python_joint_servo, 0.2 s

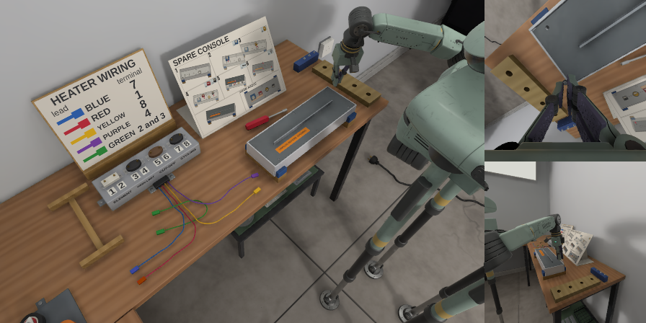R joints 75 102 -68 124 -75 97 -104, 617 -68 145, 14 -2 -99, 39 92 3, 5. Torso joints 619. Base. Camera -41 705 960, 51 -28 -81, -51 -86 -2
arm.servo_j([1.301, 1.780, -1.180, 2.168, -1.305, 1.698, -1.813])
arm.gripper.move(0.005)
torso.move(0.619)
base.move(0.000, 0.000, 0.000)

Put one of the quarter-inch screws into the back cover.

arm.servo_j([1.340, 1.787, -1.158, 2.221, -1.214, 1.716, -2.145])
arm.gripper.move(0.000)
torso.move(0.618)
